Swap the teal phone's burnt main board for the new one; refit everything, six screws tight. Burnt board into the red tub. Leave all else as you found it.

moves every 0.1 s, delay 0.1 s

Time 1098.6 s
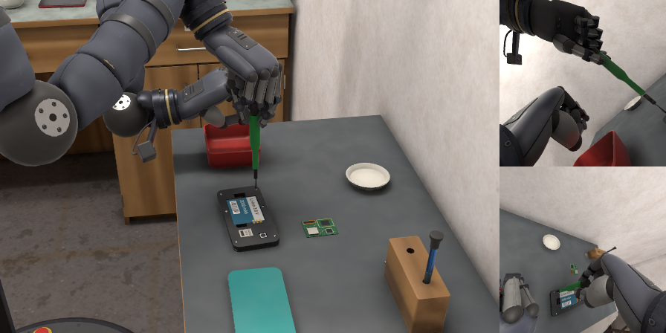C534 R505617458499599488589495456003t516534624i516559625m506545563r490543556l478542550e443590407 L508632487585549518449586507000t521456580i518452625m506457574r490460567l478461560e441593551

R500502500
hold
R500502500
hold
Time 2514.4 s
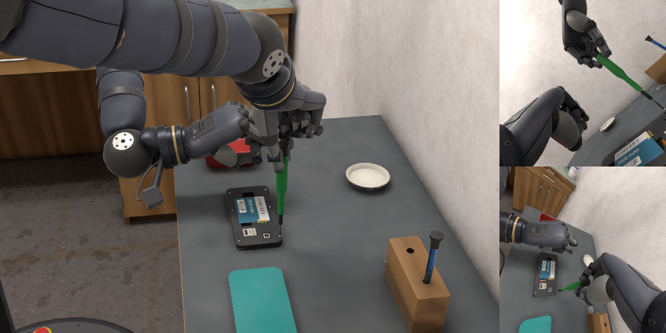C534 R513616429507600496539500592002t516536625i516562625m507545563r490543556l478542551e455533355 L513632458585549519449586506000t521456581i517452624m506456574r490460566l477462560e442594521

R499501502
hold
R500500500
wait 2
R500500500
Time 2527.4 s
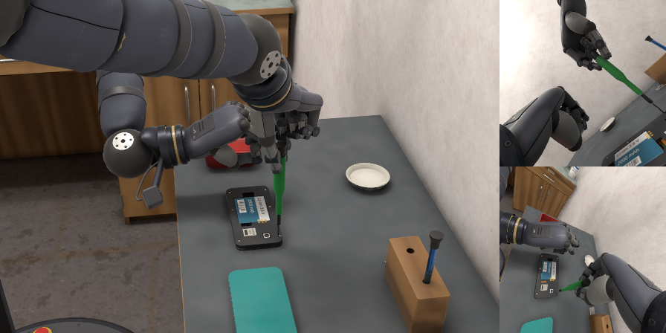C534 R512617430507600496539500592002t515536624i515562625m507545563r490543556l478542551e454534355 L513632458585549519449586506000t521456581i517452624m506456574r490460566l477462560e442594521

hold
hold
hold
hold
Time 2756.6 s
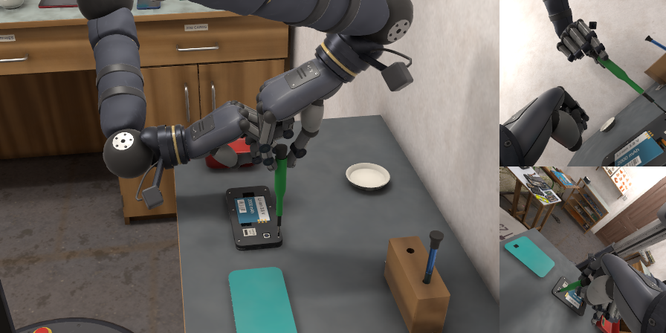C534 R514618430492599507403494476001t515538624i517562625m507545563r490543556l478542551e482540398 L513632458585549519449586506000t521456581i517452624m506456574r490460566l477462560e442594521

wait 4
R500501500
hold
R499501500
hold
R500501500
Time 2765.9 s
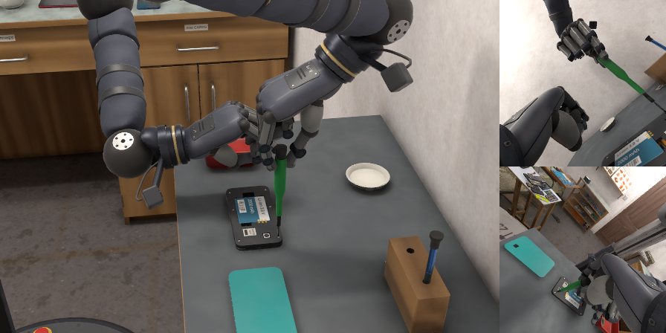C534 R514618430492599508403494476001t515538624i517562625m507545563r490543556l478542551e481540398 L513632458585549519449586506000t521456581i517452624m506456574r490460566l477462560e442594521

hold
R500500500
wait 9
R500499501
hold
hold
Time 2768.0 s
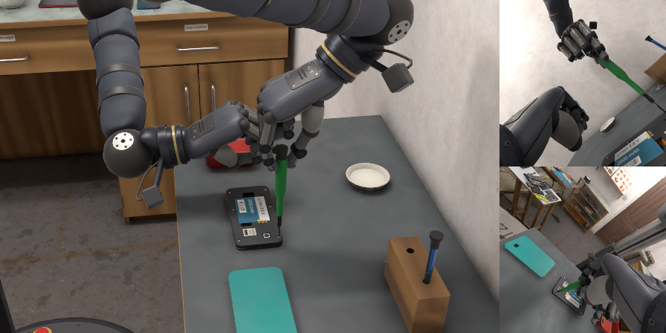C534 R514618430492599508403494476000t515538624i517562625m507545563r490543556l478542551e482540398 L513632458585549519449586506000t521456581i517452624m506456574r490460566l477462560e442594521

hold
R500499499
R500498500
hold
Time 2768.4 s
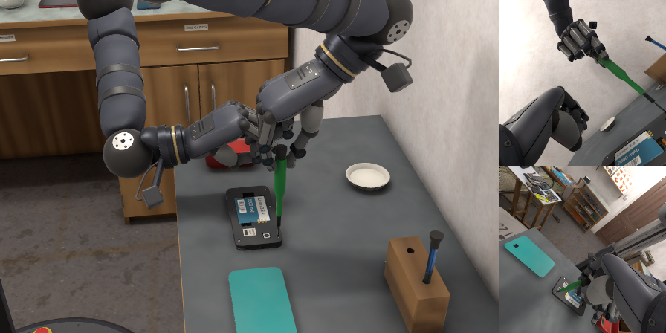C534 R514618430492599508403494476001t515538624i517562625m507545563r490543556l478542551e481540398 L513632458585549519449586506000t521456581i517452624m506456574r490460566l477462560e442594521

hold
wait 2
R500501500
R500502500
hold
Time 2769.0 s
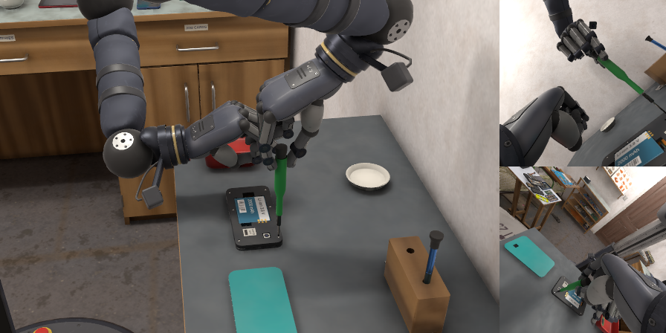C534 R514618430492599508403494476001t515538624i517562625m507545563r490543556l478542551e481540398 L513632458585549519449586506000t521456581i517452624m506456574r490460566l477462560e442594521

R499501500
hold
hold
R501502500
R501503500
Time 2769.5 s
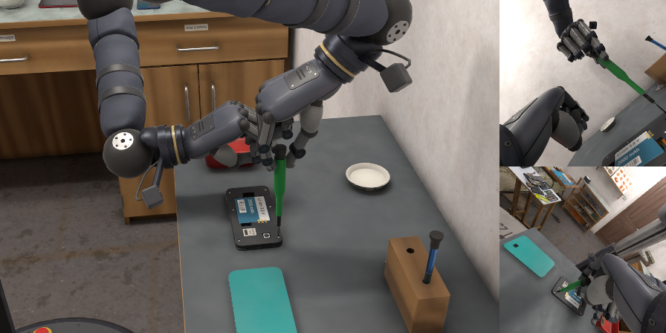C534 R514618430492599508403494476000t515538624i517562625m507545563r490543556l478542551e481541398 L513632458585549519449586506000t521456581i517452624m506456574r490460566l477462560e442594521

R501504500
R501505500500501500500
R501505499500506500500e500500500
R500505499500511500500
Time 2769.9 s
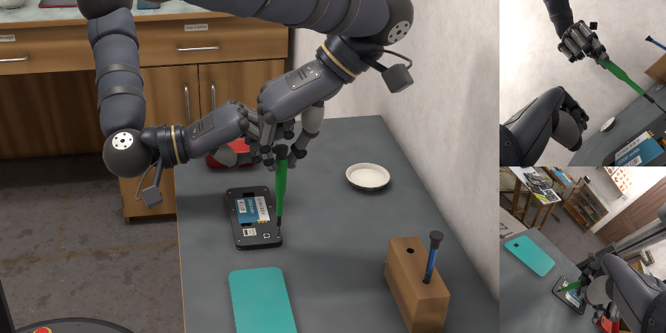C534 R514618430492599508403494476000t515538624i517562625m507545563r490543556l478542551e482541399 L513632458585549519449586506000t521456581i517452624m506456574r490460566l477462560e442594521

R500505498500514500500
R500505498500513500500
R500505498500509500500
Rt507521492
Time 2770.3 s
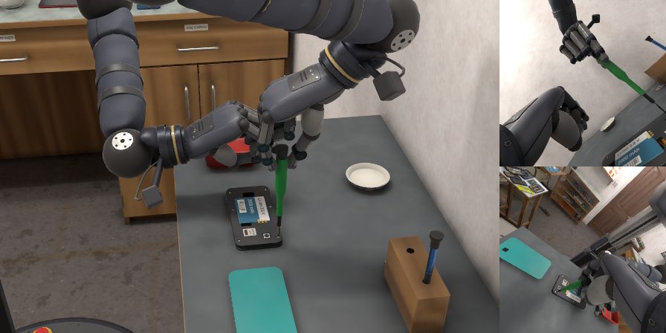C534 R514618430494599509400494493000t513538624i517562625m507545563r490543556l478542551e481541396 L513632458585549519449586506000t521456581i517452624m506456574r490460566l477462560e442594521

hold
hold
R500505499500506500500
R499505498500512500500
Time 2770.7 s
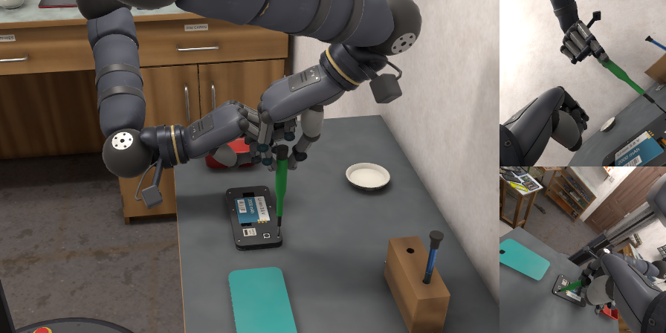C534 R514618429494599509400494497000t514538624i517562625m507545563r490543556l478542551e481541395 L513632458585549519449586506000t521456581i517452624m506456574r490460566l477462560e442594521

R499505498500514500500
R499505498500513500500
R500505499500509500500
hold
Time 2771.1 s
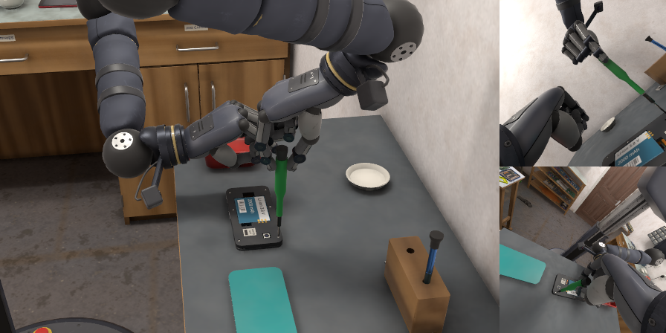C534 R514618429496599510401494516000t514538624i517562625m507545563r490543556l478542551e479542391 L513632458585549519449586506000t521456581i517452624m506456574r490460566l477462560e442594521

hold
R500505499500506500500
R499505497500512500500
R498505497500514500500t508522491e494500487
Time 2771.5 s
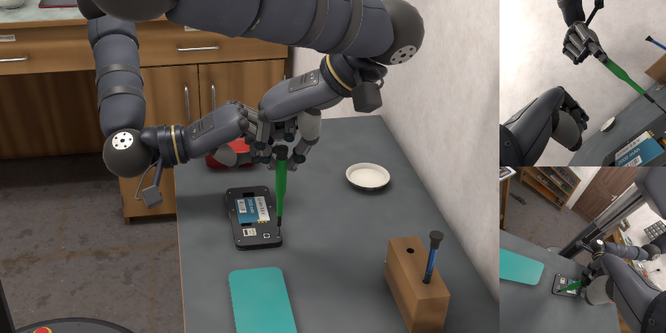C534 R514618429496599510402494520000t514538624i517562625m507545563r490543556l478542551e478542390 L513632458585549519449586506000t521456581i517452624m506456574r490460566l477462560e442594521

R499505497500514500500
R500505499500509500500
hold
hold
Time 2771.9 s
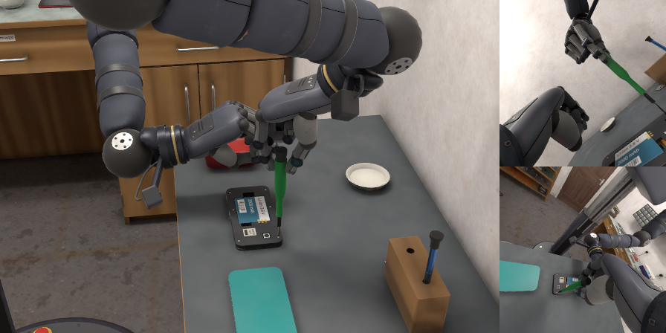C534 R514618428498599511407494537000t514538624i518562625m507545563r490543556l478542551e476542385 L513632458585549519449586506000t521456581i517452624m506456574r490460566l477462560e442594521

hold
R499505498500506500500
R498505497500512500500
R498505497500514500500
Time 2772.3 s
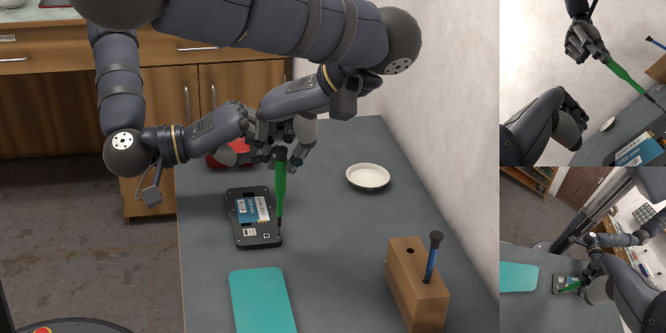C534 R514618428499599511410494542000t514538624i518562625m507545563r490543556l478542551e475542382 L513632458585549519449586506000t521456581i517452624m506456574r490460566l477462560e442594521

R498505499500513500500
R499505499500509500500
R500505500
hold
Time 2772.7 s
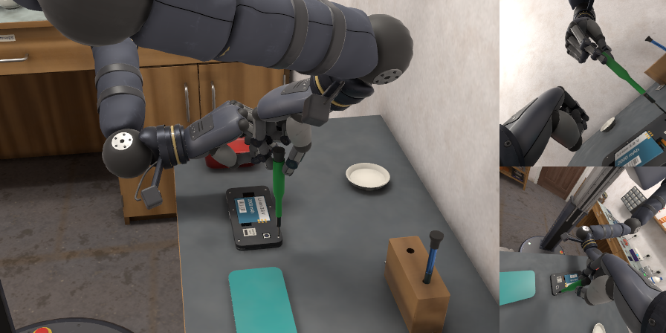C534 R513618428501599511417494556000t515538624i518562625m507545563r490543556l478542551e472543379 L513632458585549519449586506000t521456581i517452624m506456574r490460566l477462560e442594521

hold
R500503500
R500502501
R500501502
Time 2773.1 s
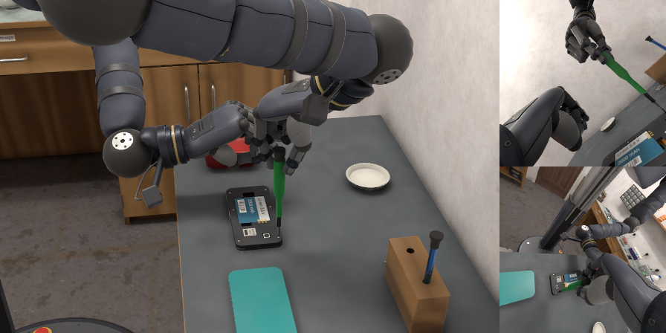C534 R513618428500599511417494556000t515538624i518562625m507545563r490543556l478542551e472543379 L513632458585549519449586506000t521456581i517452624m506456574r490460566l477462560e442594521

R501499502
R501497502
R500496501
hold
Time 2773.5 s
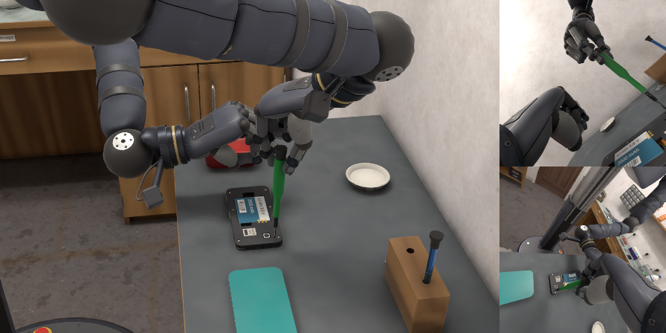C534 R514617429500599511417494556001t519538624i517562625m507545563r490543556l478542551e473542379 L513632458585549519449586506000t521456581i517452624m506456574r490460566l477462560e442594521

hold
Rt501522491
hold
hold
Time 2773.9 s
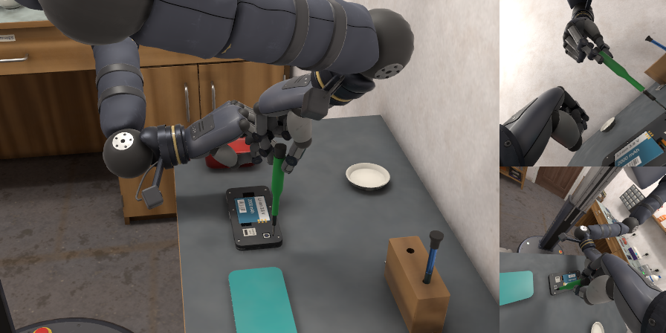C534 R514617429500599511417494556001t519538624i517562625m507545563r490543556l478542551e473542379 L513632458585549519449586506000t521456581i517452624m506456574r490460566l477462560e442594521

R499501500
hold
hold
Rt500522491
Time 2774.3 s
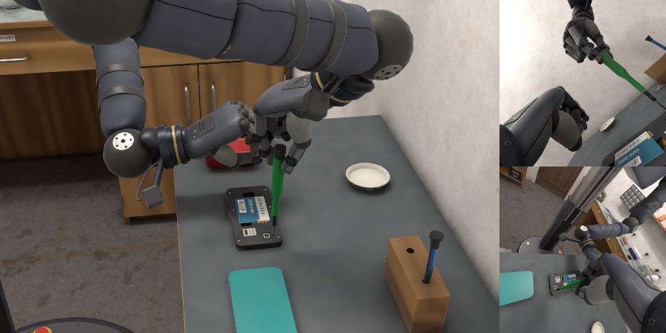C534 R513617429500599511417494556001t519538624i517562625m507545563r490543556l478542551e472542378 L513632458585549519449586506000t521456581i517452624m506456574r490460566l477462560e442594521

hold
hold
hold
hold
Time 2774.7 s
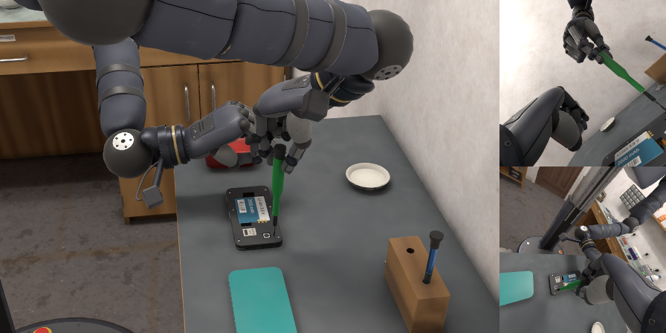C534 R513617429500599511417494556001t518538624i517562625m507545563r490543556l478542551e472542378 L513632458585549519449586506000t521456581i517452624m506456574r490460566l477462560e442594521

hold
hold
Rt500521491
hold
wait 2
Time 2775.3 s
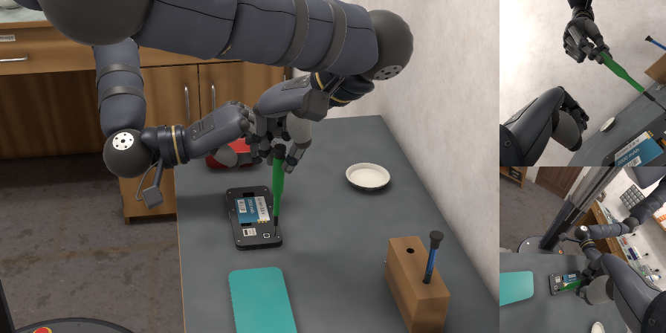C534 R513617429500599511417494556001t517538624i517562625m507545563r490543556l478542551e472542378 L513632458585549519449586506000t521456581i517452624m506456574r490460566l477462560e442594521

hold
hold
hold
hold
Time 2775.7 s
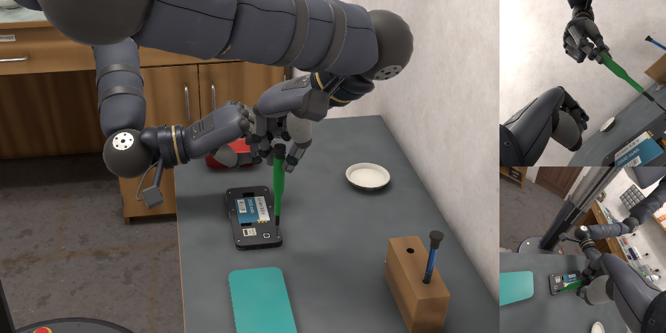C534 R513617429500599511417494556001t516538624i517562625m507545563r490543556l478542551e472542378 L513632458585549519449586506000t521456581i517452624m506456574r490460566l477462560e442594521

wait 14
Rt501521492
hold
hold
R501500501499500499500
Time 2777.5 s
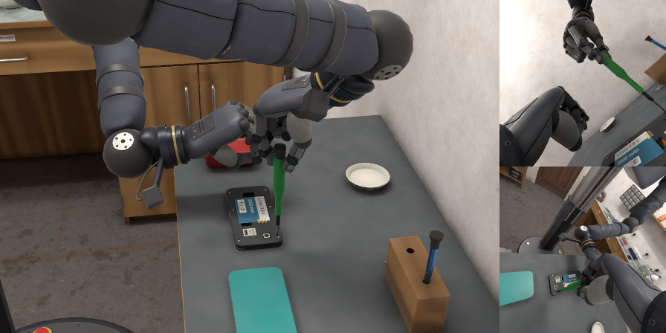C534 R513617429500599511417494556001t515538624i517562625m507545563r490543556l478542551e472542378 L513632458585549519449586506000t521456581i517452624m506456574r490460566l477462560e442594521

R501500502
R501500502500500499500
hold
hold
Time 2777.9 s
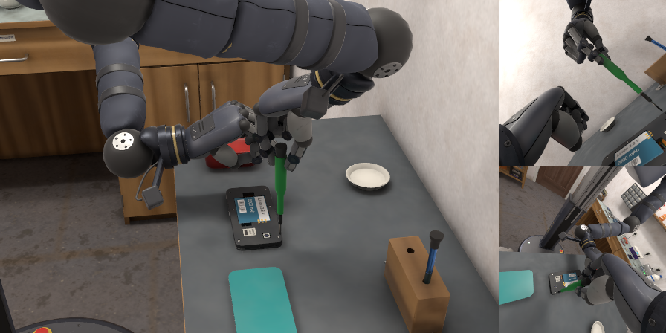C534 R514617429501599510417495556001t514538624i517562625m507545563r490543556l478542551e473542379 L513632458585549519449586506000t521456581i517452624m506456574r490460566l477462560e442594521

hold
R499499499500500501500
R499499499499500502500t504521491
hold
R500500501500500501500
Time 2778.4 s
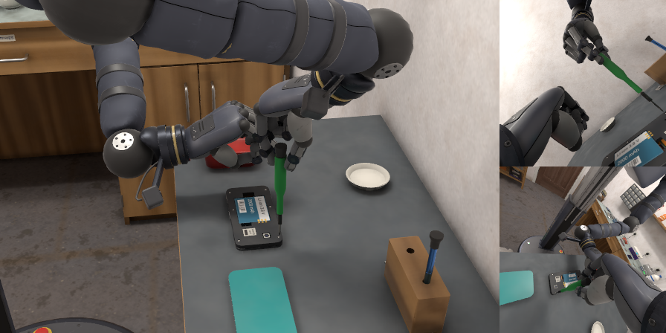C534 R514617429500599510417495556000t514538624i517562625m507545563r490543556l478542551e473542379 L513632458585549519449586506000t521456581i517452624m506456574r490460566l477462560e442594521

hold
R500500500
hold
hold
R499501500
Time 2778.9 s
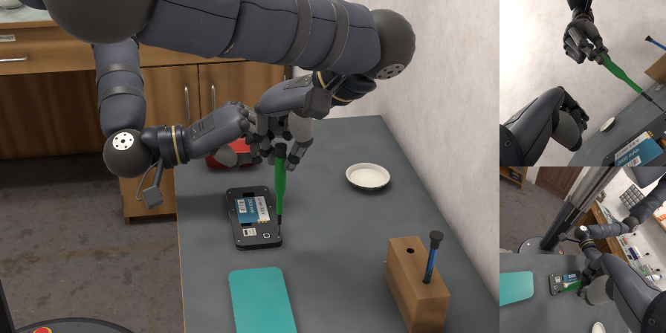C534 R514617429499599510417494556000t514538624i517562625m507545563r490543556l478542551e473542379 L513632458585549519449586506000t521456581i517452624m506456574r490460566l477462560e442594521

Rt505521492
hold
R500500500
hold
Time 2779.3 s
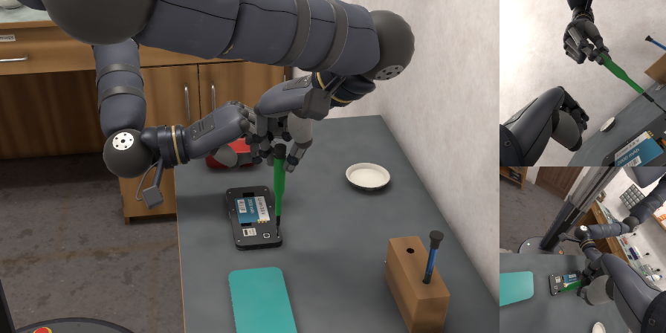C534 R513617429499599510417494556001t515538624i517562625m507545563r490543556l478542551e473542379 L513632458585549519449586506000t521456581i517452624m506456574r490460566l477462560e442594521

hold
hold
R501499500e502496501
R501500500
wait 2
